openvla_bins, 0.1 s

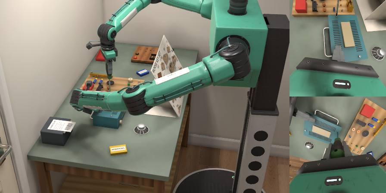R -182 -135 2054, -1 83 56, -35 -52 78, 33. L -230 60 2016, 32 24 92, 89 26 -38, 0. Base. Camera 1245, 0 -83 -55

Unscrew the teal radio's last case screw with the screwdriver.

128 126 127 128 148 142 54 128 128 128 128 128 128 1 128 128 128
